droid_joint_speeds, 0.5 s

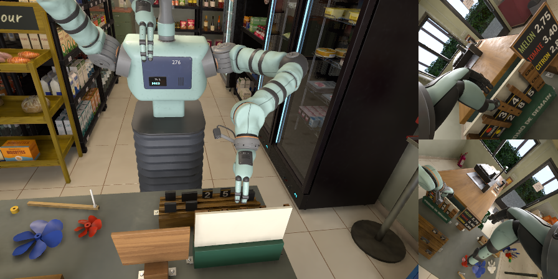R joints 140 55 -85 103 -109 104 -135, 403 -41 540, 0 0 -100, 100 0 0, 81, tips 13 -10 103, 18 89 104, 3 90 105. L joints 91 58 -90 92 74 -54 76, 615 173 242, 11 -1 -99, -98 16 -11, 25, tips 13 -20 104, 18 -59 105, 3 -58 105. Torso joints 302. Base. Camera 1074 8 701, -83 15 -53, 14 99 5

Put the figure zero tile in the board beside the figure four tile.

[0.00, 0.00, 0.00, 0.00, 0.00, 0.00, -0.01, 0.00, 0.000, 0.000, 0.000, 0.000, 0.000, 0.000, 0.000, 0.000, 0.000, -0.39, 0.33, 0.30, -0.03, 1.57, 0.30, -2.90, 0.79, -0.002, -0.005, 0.000, 0.000, 0.006, 0.000, 0.000, 0.006, 0.000, -0.002, 0.000, 0.000, 0.000]
